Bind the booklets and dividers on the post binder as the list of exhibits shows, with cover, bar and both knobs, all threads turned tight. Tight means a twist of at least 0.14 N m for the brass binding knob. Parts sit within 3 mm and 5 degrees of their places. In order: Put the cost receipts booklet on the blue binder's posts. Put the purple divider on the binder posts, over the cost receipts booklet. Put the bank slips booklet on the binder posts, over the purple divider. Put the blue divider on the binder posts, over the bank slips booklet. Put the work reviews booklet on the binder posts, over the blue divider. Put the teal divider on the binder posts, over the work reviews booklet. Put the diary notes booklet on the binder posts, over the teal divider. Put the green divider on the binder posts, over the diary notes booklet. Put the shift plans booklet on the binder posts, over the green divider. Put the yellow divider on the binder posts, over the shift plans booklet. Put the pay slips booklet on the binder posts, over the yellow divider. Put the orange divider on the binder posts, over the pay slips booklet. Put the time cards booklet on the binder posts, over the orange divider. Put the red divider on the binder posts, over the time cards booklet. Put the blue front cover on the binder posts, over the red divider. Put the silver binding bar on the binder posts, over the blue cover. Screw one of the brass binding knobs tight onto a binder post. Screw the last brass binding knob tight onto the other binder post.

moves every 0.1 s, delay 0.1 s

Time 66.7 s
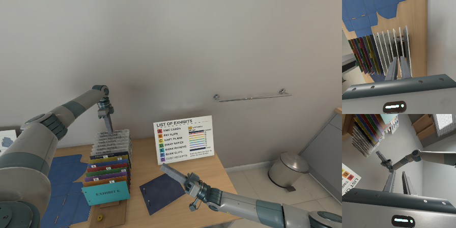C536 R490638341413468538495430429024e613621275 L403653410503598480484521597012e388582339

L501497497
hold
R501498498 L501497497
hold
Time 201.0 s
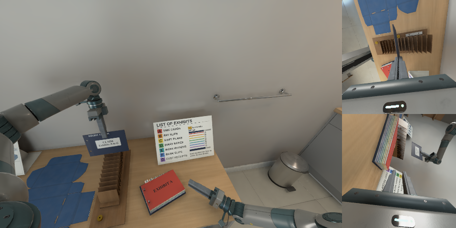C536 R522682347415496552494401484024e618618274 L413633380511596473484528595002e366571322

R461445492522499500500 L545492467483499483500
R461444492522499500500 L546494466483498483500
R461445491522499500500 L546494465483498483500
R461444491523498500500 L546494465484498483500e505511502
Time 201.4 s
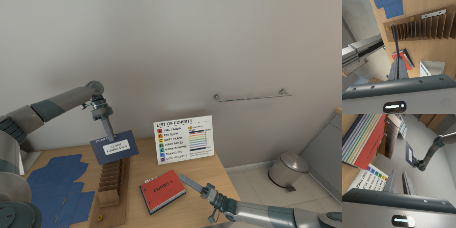C536 R508663344414484549494409459024e619618274 L429630369530585456490549587002e368574324

R461446491522498500500 L546494465484498482500e505511502
R463447492522499500500 L544494467484498483500
R465451492520499500500 L541494469485498484500
R472460493516499500500 L534495475488498487500
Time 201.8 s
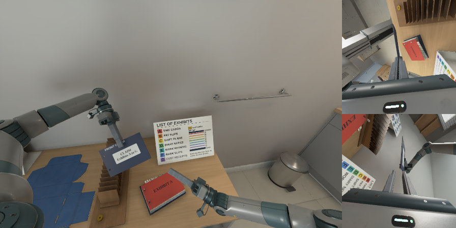C536 R495645342414472542494422437024e615619276 L444629358546568442500565576002e369578324

R480470494512499500500 L525495481491499490500
R489482496 L515496488
R495492497503500500500
hold
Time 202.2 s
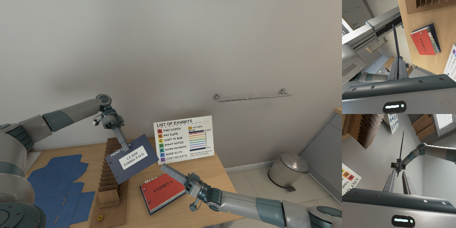C536 R490638341413468538495429429024e614619278 L451628354552559438505570571002e370581323

hold
hold
R494497501
R487495504
R479492508e482502513
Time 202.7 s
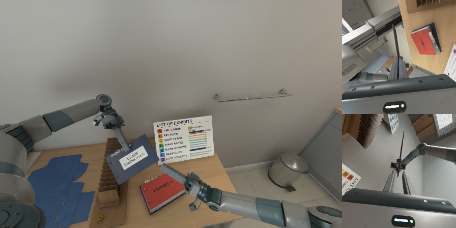C536 R489637341413468538495429429024e612619279 L450628354552559438505570571002e370581324

R476490509e480501514
R476490509501500501500e480501513
R481492507e484501510
R489495503e489501507
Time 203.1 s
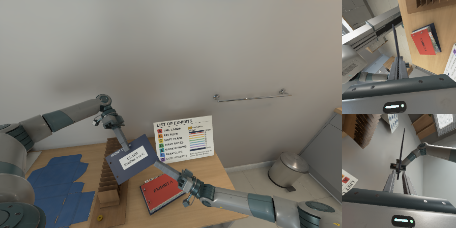C536 R481634345413468538495430429024e606620282 L450628354552559438505570571002e370581323

hold
R500498499
R501499499500500500476
hold
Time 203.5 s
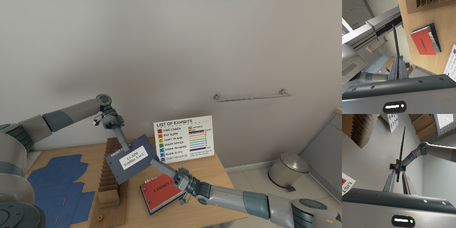C536 R479634345414467538495430429024e605620283 L451628354552559438505570571002e370580323

hold
hold
L501499498500500500518
hold
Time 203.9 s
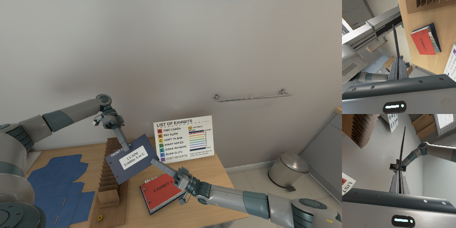C536 R479634346414467538495430429002e605620283 L451628354552559438505570571002e370580323

hold
hold
R502499498 L499497500
R508501495 L491489510
R515505492499501500500 L482481520500500500540
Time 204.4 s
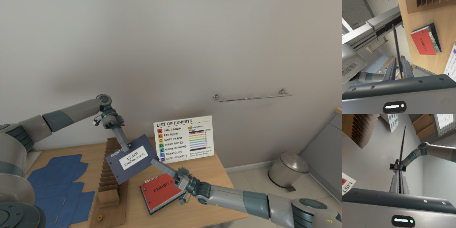C536 R479634346413468538495430429002e606619283 L450627354552559438505570571020e370580324

R522514493494501500500 L471485526504499502540
R525522496488501500500 L463498525509499504540
R528530498482501499500 L454514523514498507540
R529535499479501499500 L449525521518498509540
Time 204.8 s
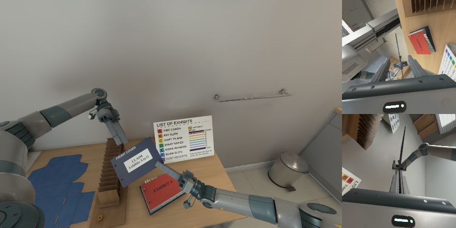C536 R486639344414471542494424436002e611620278 L440624363551563442503566575078e369577323

R532539499477501499500 L446531521520497510535
R533540500476501499500 L446532521521497511500e481485482
R534540499476502499500 L446532522520497511500
R534540500476502499500 L446531522521498511500
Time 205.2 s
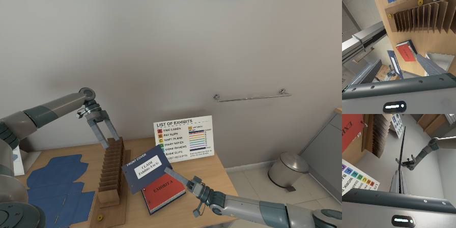C536 R498655345414487550492408462002e619618275 L419636372544582462492545589128e362572317

R533542499477502499500e513489498 L445531523521498510500
R531543499478501499500e508488503 L445531522521497510500
R525548498482501499500e499496506 L445532523520497510500
R518551499487501499500e489505506 L447534522520497510500
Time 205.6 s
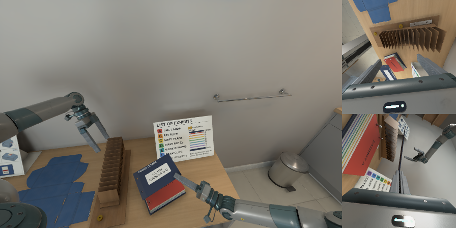C536 R509670345415502552490401488002e622614274 L400648380534593485486521597128e356568309

R510546498 L454540521517498509500
R504536499497500500500 L463547520514498507500
R502523499 L477555516510498505500
R500514499 L487560514
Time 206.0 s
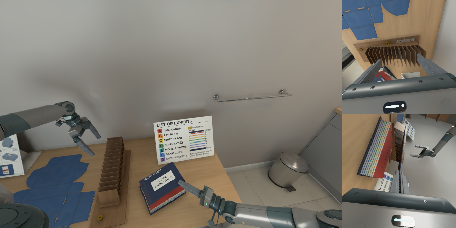C536 R511683345415506552490401494002e617618276 L387661387527596500483504598128e355569307

R500507498 L496563511503499502500
R501503498 L501563509
R501500499 L505561506501500501500
L507556504e524537518
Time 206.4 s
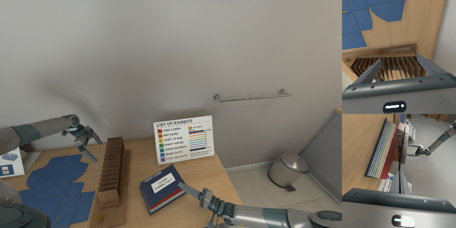C536 R511686344415506552489401494002e616620275 L385682391525597504482501598128e361582312

L509546502
L508533501
L506518500
hold
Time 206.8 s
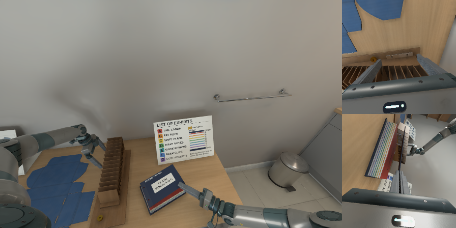C536 R511686344415506552489401494002e616620275 L387698392525597504482500598128e366590315

hold
hold
R500501499
R501503499500501500500
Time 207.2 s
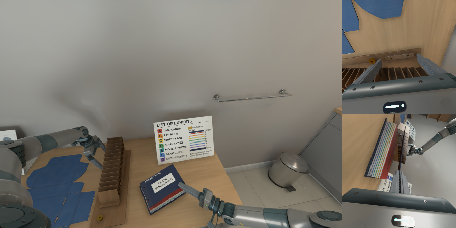C536 R511686345415506552489401494002e615620275 L387699392524597504482500598128e367591315

R501508498
R501512498
R500516498500500501500
R500517498499500502510
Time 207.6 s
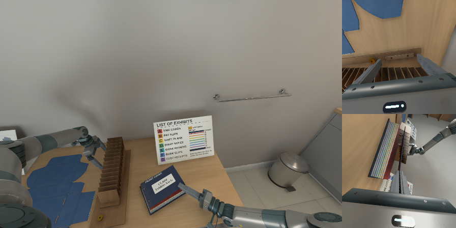C536 R511691344415506553490401494004e613622275 L387699392524597504482500598128e367590315

R500512499
R501506499
R501501499500500501500
R502500499
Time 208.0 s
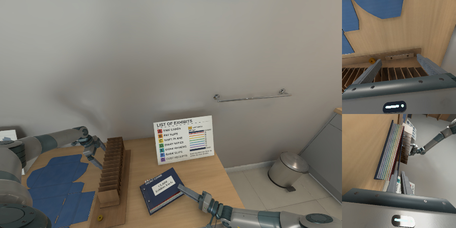C536 R511694344415505553491401495012e610624275 L388699392524597504482500598128e367590315

R506500500497500502500
R513501501495500503500
R524502503494501504500
R535502504495501503500
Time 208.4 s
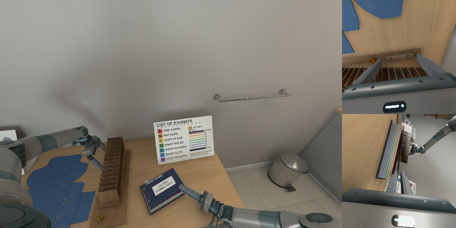C536 R516695345415505553495400501012e611623275 L388699392524597504482500598128e367590315

R544500505
R544497503499501501512
R522492489500504501500
R493485475500507500500e522501478
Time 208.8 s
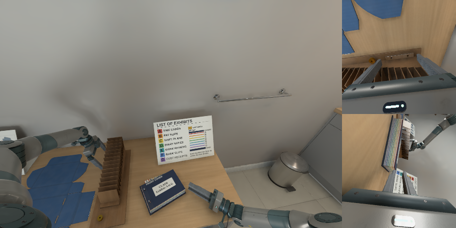C536 R528693345417505555496400503024e617620273 L387699392524597504482500598128e366590315

R471481464500509500500e520510469
R465480462500509500500e514516465
R469484468500507500500e506519469
R477487477500505500500e501516476
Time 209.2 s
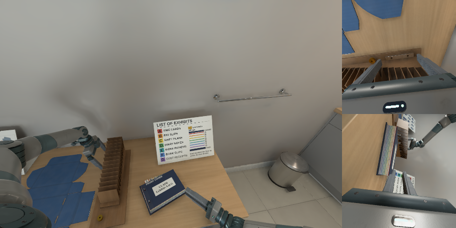C536 R518688335422505563496400503024e623625262 L387699392525597504482500598128e367590315

R487492487e499510487
Re499504495
hold
R501499498501500501500
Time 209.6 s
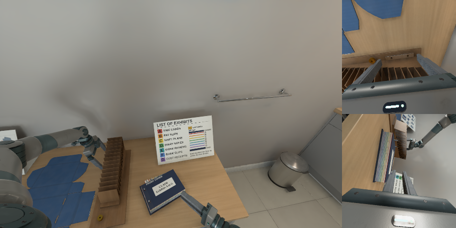C536 R514686332424506565496400504024e623627258 L388699392524597504482500598128e367591315

hold
hold
R500499499500500500500
hold
hold
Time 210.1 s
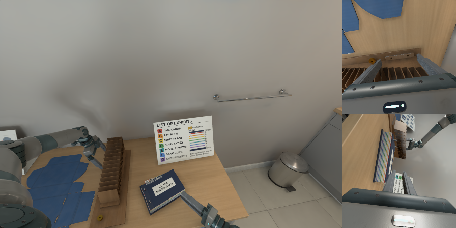C536 R514686331424505565496400503024e623627258 L387699392524597504482500598128e367591315

L502506500
L504514501500500501500
L506519501
L505518500
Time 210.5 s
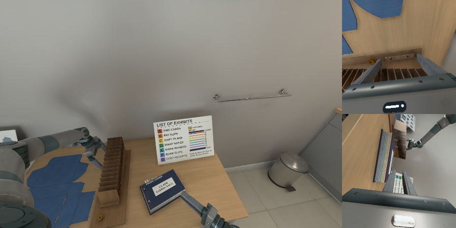C536 R514686332424505565496400503024e623627258 L388703393524597504482500598128e369594317

L505515499
L504512499
L503508499
hold
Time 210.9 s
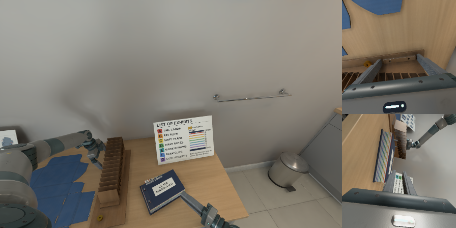C536 R514686332424505565496400503024e623627258 L390709393524597504482500598128e372597318

hold
L501498499500500500485
hold
hold
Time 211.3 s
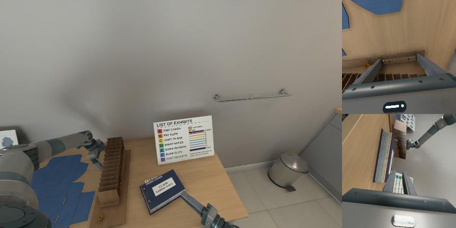C536 R514686331424505565496400503024e623627258 L390709393524597504482500598119e372598318

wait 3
L500497498
L498488498
L495477497
L494463493
